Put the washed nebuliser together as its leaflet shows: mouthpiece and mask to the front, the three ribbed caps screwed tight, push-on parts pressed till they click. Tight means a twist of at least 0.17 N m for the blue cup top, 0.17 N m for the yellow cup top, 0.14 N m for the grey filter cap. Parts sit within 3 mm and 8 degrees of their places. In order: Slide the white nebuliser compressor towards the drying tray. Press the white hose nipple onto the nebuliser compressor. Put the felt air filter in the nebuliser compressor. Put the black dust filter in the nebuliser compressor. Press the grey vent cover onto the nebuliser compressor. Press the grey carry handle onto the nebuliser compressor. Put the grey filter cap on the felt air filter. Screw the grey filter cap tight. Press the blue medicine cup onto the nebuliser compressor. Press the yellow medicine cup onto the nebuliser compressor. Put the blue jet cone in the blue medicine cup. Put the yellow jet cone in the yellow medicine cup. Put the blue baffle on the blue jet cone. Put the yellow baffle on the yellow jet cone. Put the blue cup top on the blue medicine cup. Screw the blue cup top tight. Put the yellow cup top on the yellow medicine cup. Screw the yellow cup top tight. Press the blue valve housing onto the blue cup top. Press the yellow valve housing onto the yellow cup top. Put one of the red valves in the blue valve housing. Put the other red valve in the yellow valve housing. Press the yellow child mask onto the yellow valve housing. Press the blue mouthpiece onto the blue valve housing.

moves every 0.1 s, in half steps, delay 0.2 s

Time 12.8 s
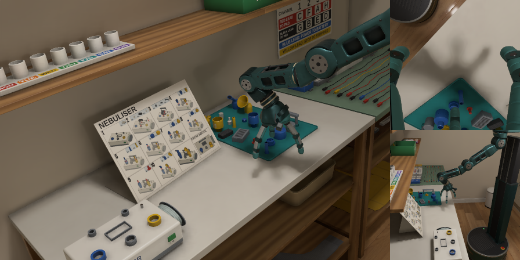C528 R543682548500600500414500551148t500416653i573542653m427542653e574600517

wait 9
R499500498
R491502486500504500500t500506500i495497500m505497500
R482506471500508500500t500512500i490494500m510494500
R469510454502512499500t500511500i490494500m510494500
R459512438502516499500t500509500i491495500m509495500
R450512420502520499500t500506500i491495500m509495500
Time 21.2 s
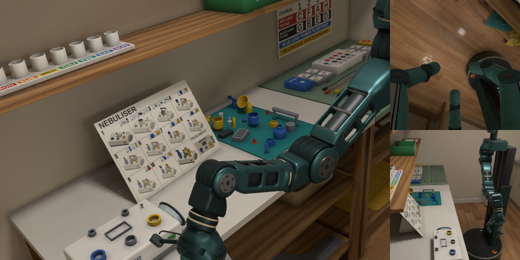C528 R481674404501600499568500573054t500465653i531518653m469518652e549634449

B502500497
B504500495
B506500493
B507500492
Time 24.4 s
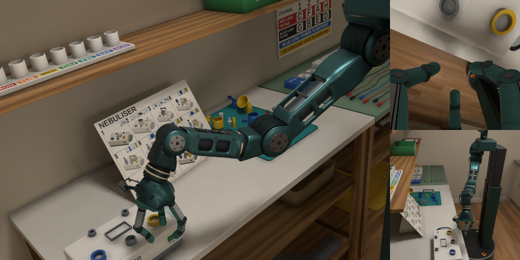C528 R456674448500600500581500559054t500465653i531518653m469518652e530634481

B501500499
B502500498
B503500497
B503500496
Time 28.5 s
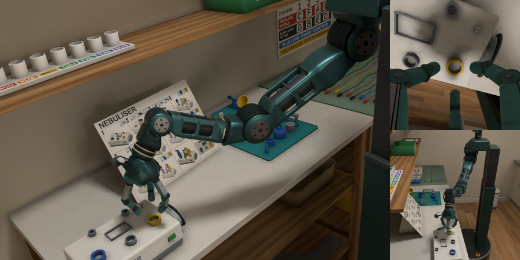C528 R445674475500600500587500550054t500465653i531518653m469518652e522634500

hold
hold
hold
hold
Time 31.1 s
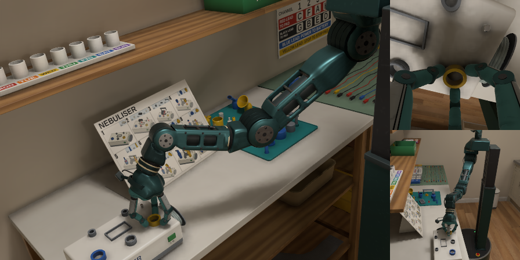C528 R446685474500600500587500550036t500474653i523513653m476514652e524637500

Rt500502499i498499499m501500500
Rt500515495i484491492m515491493
Rt500527487i469482481m529483482
Rt500535480i460477469m538478470
hold
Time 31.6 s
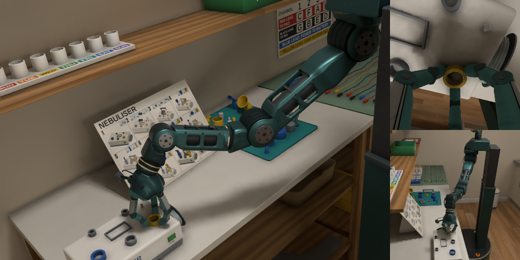C528 R446685474500600500587500550032t500476652i522512652m479512652e524637500

Rt500532481m537479471
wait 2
R505500504
R510500508
R514500512
R522500517
R528500523
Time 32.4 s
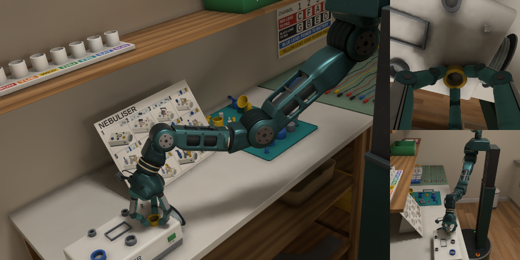C528 R446685474499600500587501550030t500476652i520512652m480512651e525639501

R533500531i462478471m536479472
R539500537
R543500540
R545500543
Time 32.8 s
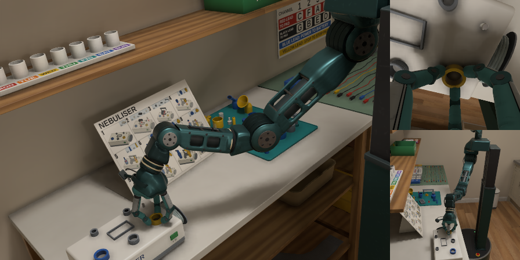C528 R449685477499600499586501550030t500474652i520511652m481511651e529644503

R547500546
R551500549
R552500550
R553500552
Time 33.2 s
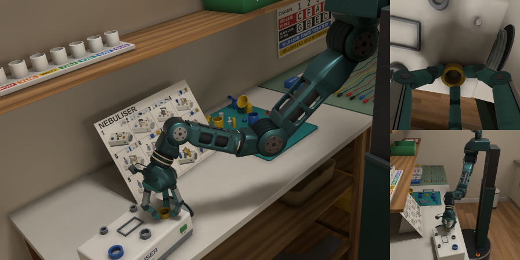C528 R456685482498600499586502551030t500472653i520511651m483510651e534651507

R556500553
R556500553
R554500554t500538479
R554500554
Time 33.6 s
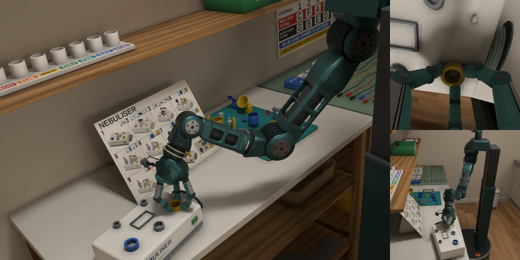C528 R463685489498600499586502551030t500472653i519511651m484509650e539655510

R555502556m529483476
R554502554
R555502556
R557502555
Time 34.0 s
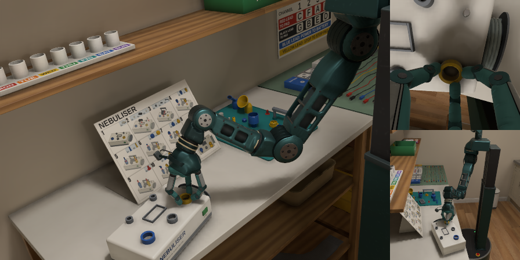C528 R472685497498600499586503551027t500467654i517510651m489506648e547661514

R557502555
R555502556t500547476i469482473m522487480
R556504557i472484476m519489483
R555504556i476486479m517490485
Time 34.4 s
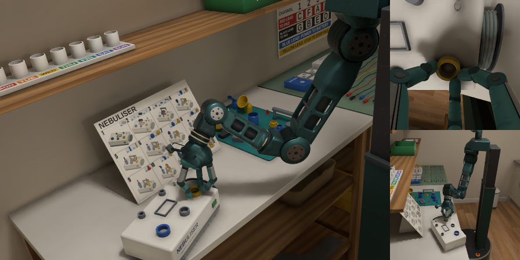C528 R481684504498600498586503551020t500459655i508505647m496502644e553665518

R557504555
R554504554m516491485
R553504552
R550504547
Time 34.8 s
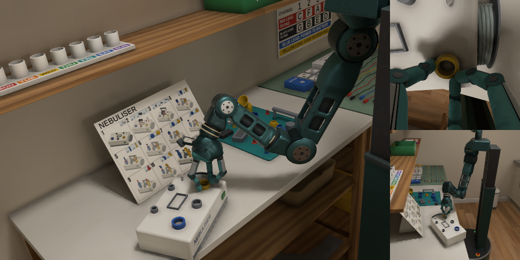C528 R488684511498600499586503551019t500459655i508505646m497502644e557667520

R545504543
R542504538
R538504535
R537504534
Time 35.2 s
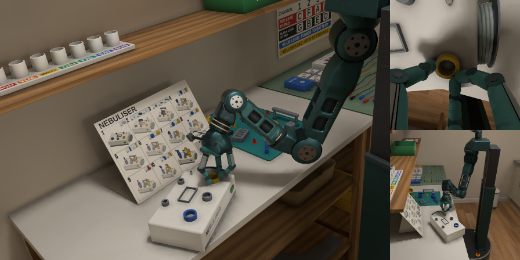C528 R495684518498600499586502551019t500459655i508505646m497501644e563669523

R534504533
R529504529
R527504526
hold
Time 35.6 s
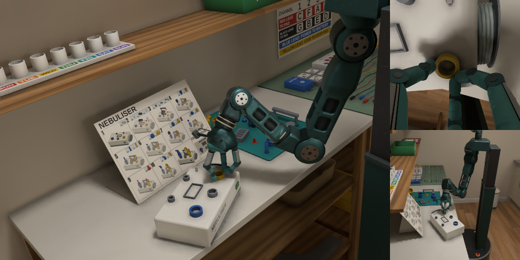C528 R499684521498600499586502551019t500459655i508505646m497501644e565670524

hold
hold
hold
R506502506t500540485i481489485m512493489
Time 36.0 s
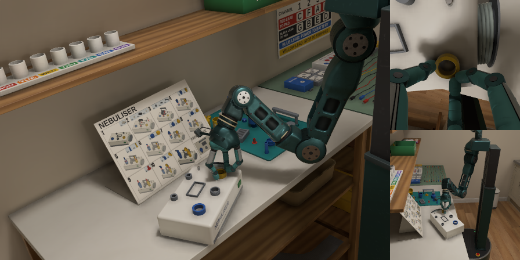C528 R501684523499600499586502551019t500459655i508505646m498501643e566670524

R499500498t500514497i493496496m504498497
R498500497t500499500i499500500m499500500
Rt500497500i500500499m498501501
Rt500497500i501500500m498501501
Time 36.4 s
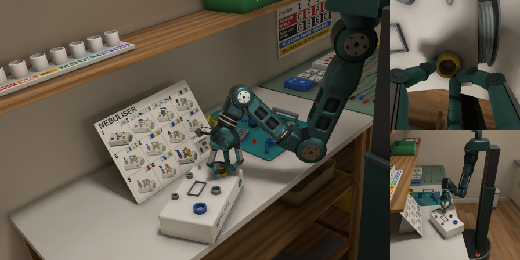C528 R501684523500600500587500550019t500460655i510506647m498501643e565670524

R497500499t500497500i501501500m498501501
Rt500496499i507504501m492505502
Rt500499499i518511504m481511506
Rt500503499i523513505m479512507
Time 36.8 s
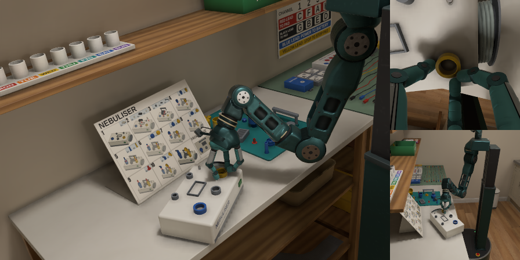C528 R501684523500600500587500550024t500457655i511506647m496502644e565670524

R500496500t500506499i515509504m482510506
R500482500t500506499i506503502m489506503
R499466498t500506499m494504501
R491450489501496502500t500505499
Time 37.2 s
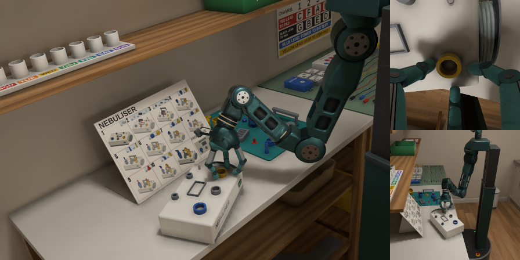C528 R501684523500600500587500550053t500458654i531518652m476514651e565670524

R480446470499488503500
R463460443499478503500
R450480418498472501500
R446492404499468498500
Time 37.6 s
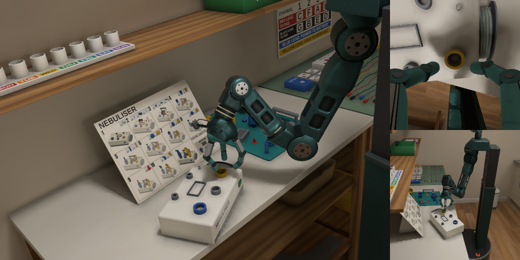C528 R499675520499600500585501553054t500464652i531518653m470517652e557667524

R446492399501466497500
R449494400501468497500
R453498407500470500500
R460506419498472501500
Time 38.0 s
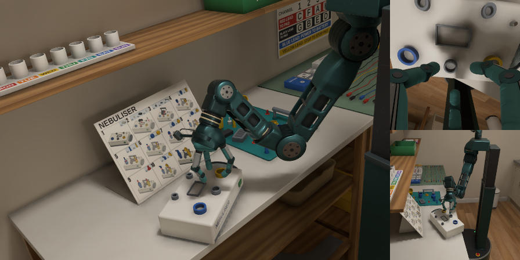C528 R486671499500600500568500573054t500464652i531518653m470517652e544659514

R470512436498478501500
R483524461498486501500
R492528484
R498520497
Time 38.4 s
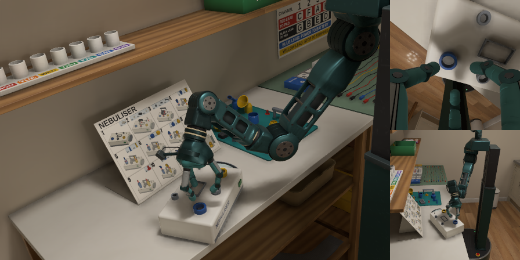C528 R479673484501600500555499583054t500464652i531518653m470517652e539656509

hold
hold
hold
R501510502501500502500
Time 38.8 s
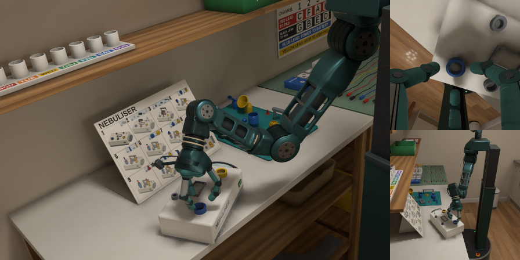C528 R478677482500600500553500585054t500464652i531518653m470517652e540656508

R502522503
R502526503
R499522503
R500520500
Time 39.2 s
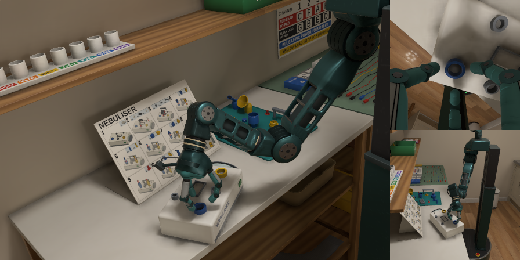C528 R478680482500600500553500585054t500464652i531518653m470517652e542658509

R500520500502500499500
R500516500
R500510500
hold
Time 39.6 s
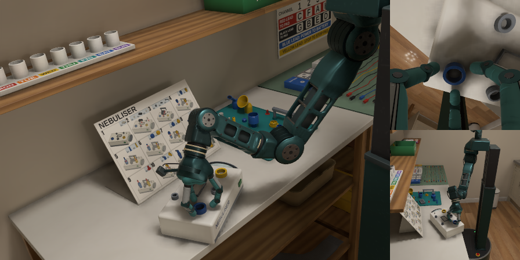C528 R478684482500600501553499585054t500464652i531518653m470517652e544659509

R500502500
Rt500502500i498499500m501499500
Rt500504500i496497500m503498500
Rt500504500
Rt500504500i496498500m503498500
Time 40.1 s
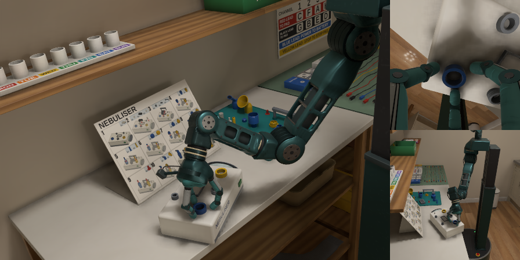C528 R478685482500600501553499585054t500465652i531518652m470517652e544659509

Rt500504500i496498500m503498500
Rt500504500i496498500m503498500
Rt500504500i496498500m503498500
Rt500504500i496498500m503498500
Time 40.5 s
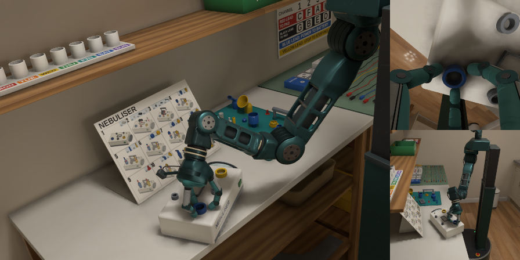C528 R478685482500600501553499585043t500470652i526515652m474515652e544659509

Rt500504500i496498500m503498500
Rt500499500i496498500m503498500
Rt500499500i500500499m503498501
Rm501500501
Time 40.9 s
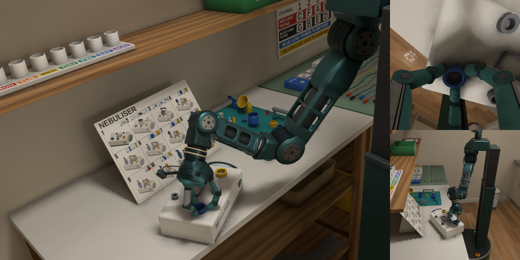C528 R478685482500600501553499585036t500472653i522513653m478513652e544659509

Rt500515494i483490491m516491492
Rt500529486i467481479m530482479
Rt500533482i462478473m535480473
Rt500527487i469482480m529483480
Rt500529484i466480476m533481476
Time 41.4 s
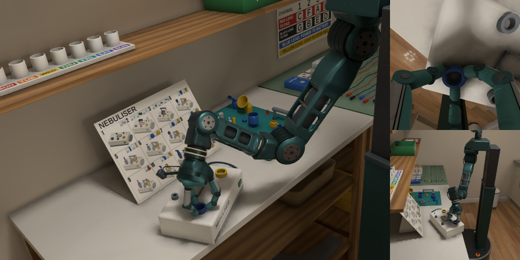C528 R478685482500600501553499585031t500475652i520512651m480511651e544659509

Rt500533481i463478471m536479471
Rt500536479i460476467m539477467
hold
R496500500500504500500t500535479
R491500501500508500500
R482498501500510500500
R474498504501514502500
R464498506501518502500m540476466
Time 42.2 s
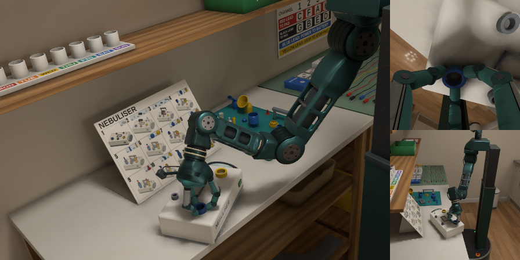C528 R478685482501600500555499583030t500476651i520511651m480512651e543659509

R459498509499522503500
R452498513499524503500
R452498517501526502500
R450500521502528503500
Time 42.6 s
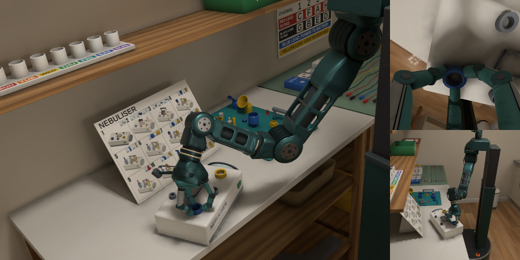C528 R473685482501600500564499576030t500476651i520511651m479512651e541656508

R452498522502526503500
R455498523501526502500i461477468m541476465
R459498525499524503500
R463500525499522503500
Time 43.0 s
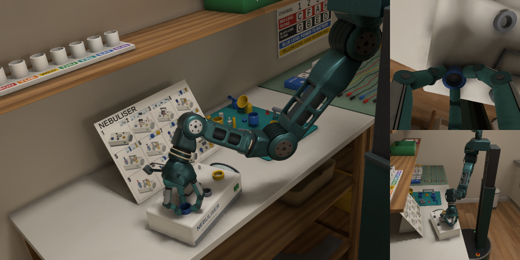C528 R466685484501600500576499565030t500476651i519511651m479512651e537653508

R470498523502518503500
R475498520502516503500
R478500518501512502500
R484498517501508502500
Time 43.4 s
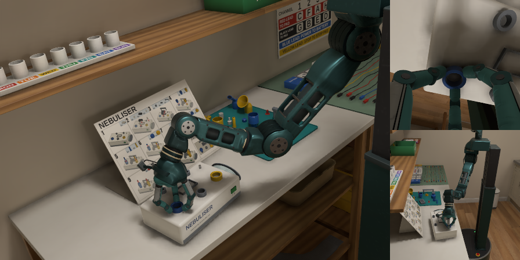C528 R460685487501600500584499555030t500476651i519511651m479512651e535651508

hold
R492498510
hold
Rt500526487i468482479m534480476
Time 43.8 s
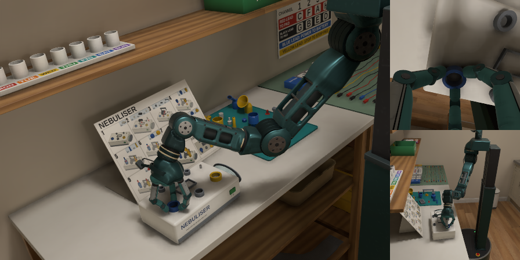C528 R459685488501600500585499552030t500476651i519511651m479512651e534651509

R499500503t500509496i488493495m513492494
R503500498t500499500i500500501m500500501
Rt500499500i501500500m499501500
Rt500499500m498501500
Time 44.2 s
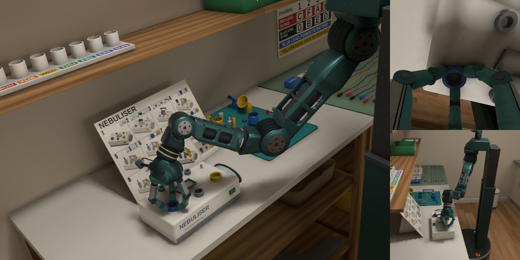C528 R458685488500600500586500551032t500475651i520512652m479512652e534651508

Rt500499499i501500499m498501499
Rt500495500i505503500m494504500
Rt500491500i509505500m491505500
Rt500493501i510506501m493504501
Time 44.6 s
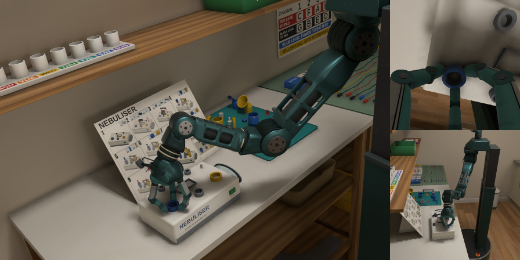C528 R459685488500600500586500551037t500472651i522513652m477513652e534651508

R500500500t500497501i509505501m494503501
R500496500i507504501m496502501
R500482500
R500464504i501500500m499500500
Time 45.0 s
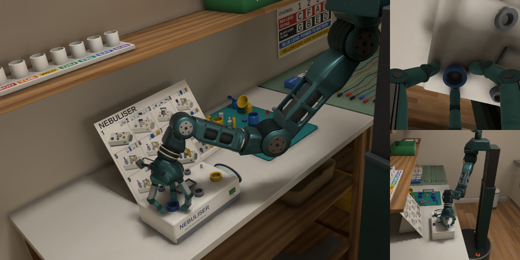C528 R459685488500600500586500551054t500464652i531518652m470517652e534651508

R505448520500504500500i497498500m501499500
R513448544499510498500t500504500m503498500
R523460573499516498500t500510500i492496500m508495500
R529476594499520498500t500512500i489494500m510494500
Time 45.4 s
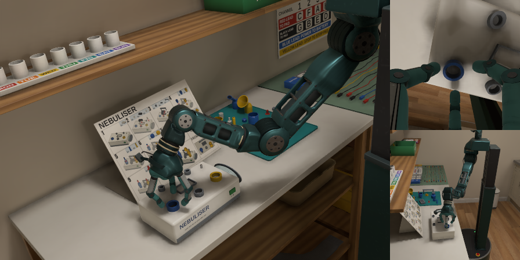C528 R459678489500600500586500550058t500465653i534520653m468518652e533650508

R533488604499522498500t500512500i489494500m511494500
R533494609499522498500t500505500i489494500m510494500
R533496609499522498500t500505500i495497500m505497500
R534498606500524500500i495497500m504498500
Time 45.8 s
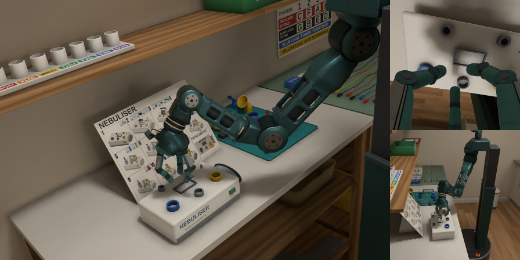C528 R465672507501600499593500538034t500477653i524514653m477513653e535652517

R534498606500524500500t500505498i494497497m506497497
R535500607502524499500t500501500i499499500m501499500
R535500607502524499500i499499500
R537502606501524502500
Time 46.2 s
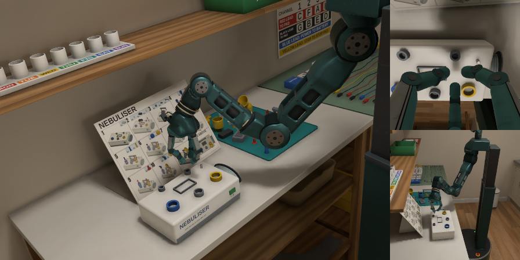C528 R472672530500600498598500522020t500482652i517510652m484509652e540656527

R537502606501524502500
R537502606502524499500
R537502606502524499500
R536504605502524499500
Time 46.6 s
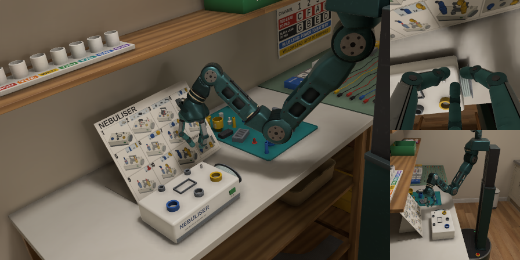C528 R481672556499600498600501502020t500482653i516509652m484509653e546658540

R536506605499524498500
R537508606499522498500
R537508606501522497500
R537510606501524497500
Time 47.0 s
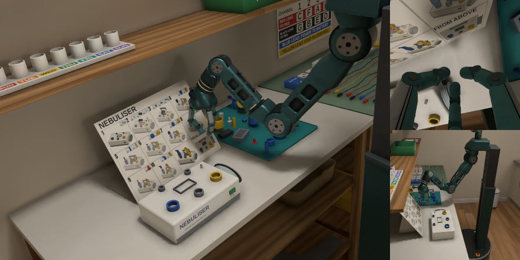C528 R489673578500600498599500484019t500482653i516509652m484509653e549657549

R536510605499524498500
R534512606500524500500
R534514606500524500500
R535516607500526500500
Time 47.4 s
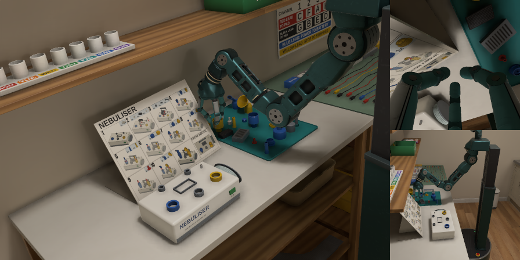C528 R495675598501600497595498470019t500482653i516509652m484509653e552654557

R532516607502526499500
R528520604502526499500
R526524604504526500500
R524528598505526501500
